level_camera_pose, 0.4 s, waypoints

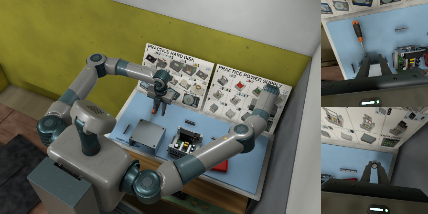R 562 1367 996, 0 100 0, 92 0 -39, 21. L 46 1354 1055, 0 100 0, 92 0 -40, 32. Base. Camera 1496, 3 78 63, 100 -4 0
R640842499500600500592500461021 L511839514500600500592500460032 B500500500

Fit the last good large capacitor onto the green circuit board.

R603832492500600500592500461015 L511838514
